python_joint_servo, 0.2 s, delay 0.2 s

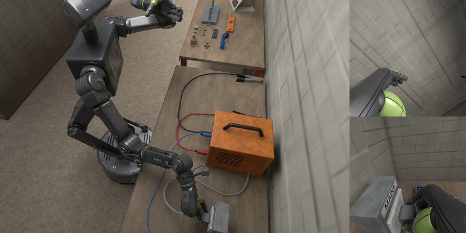R joints 33 31 21 74 -21 -73 93, 529 -682 952, 62 -27 -74, -37 -93 3, 16, tips 8 31 122, 14 78 126, 6 45 62, -10 43 56, -22 42 51. L joints 91 13 -39 123 39 -75 141, 364 -98 1441, 8 -99 9, -99 -9 -6, 96, tips 15 12 123, 21 -106 124, 4 -106 125, -13 -107 122, -28 -104 102. Torso joints 426. Camera 420 -877 1848, -2 60 -80, 100 2 -1
right.servo_j([0.578, 0.549, 0.368, 1.294, -0.362, -1.267, 1.630])
right.gripper.move(0.016)
right.move_thumb(0.008, 0.031, 0.122)
right.move_index(0.014, 0.078, 0.126)
right.move_middle(0.006, 0.045, 0.062)
right.move_ring(-0.010, 0.043, 0.056)
right.move_little(-0.022, 0.042, 0.051)
left.servo_j([1.595, 0.221, -0.686, 2.149, 0.686, -1.314, 2.454])
left.gripper.move(0.096)
left.move_thumb(0.015, 0.012, 0.123)
left.move_index(0.021, -0.106, 0.124)
left.move_middle(0.004, -0.106, 0.125)
left.move_ring(-0.013, -0.107, 0.122)
left.move_little(-0.028, -0.104, 0.102)
torso.move(0.426)

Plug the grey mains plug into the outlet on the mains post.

right.servo_j([0.544, 0.582, 0.390, 1.416, -0.315, -1.363, 1.581])
right.gripper.move(0.040)
right.move_thumb(0.013, 0.005, 0.123)
right.move_index(0.014, 0.095, 0.125)
right.move_middle(0.006, 0.044, 0.068)
right.move_ring(-0.010, 0.042, 0.061)
right.move_little(-0.021, 0.040, 0.054)
left.servo_j([1.598, 0.219, -0.686, 2.149, 0.686, -1.316, 2.455])
